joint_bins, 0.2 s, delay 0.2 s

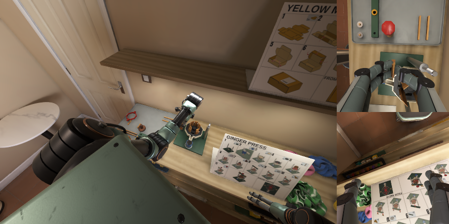R joints -8 10 120 9 -96 -85, 421 -270 1035, 25 0 -97, 0 100 0, 126, tips 0 -75 146, 12 74 147, -12 74 147. L joints 27 2 81 -10 -113 -166, 527 294 1058, -11 18 -98, 95 32 -5, 0, tips 0 10 145, 12 -7 146, -12 -8 146. Torso joints 945. Base. Head 41 48. Camera 113 52 1705, 50 44 -74, 66 -75 0

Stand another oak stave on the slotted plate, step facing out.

128 128 128 128 128 128 255 128 128 128 128 128 128 128 128 128 142 118 108 122 133 134 1 128 128 128 128 128 128 128 128 128 128 128 128 128 128 128
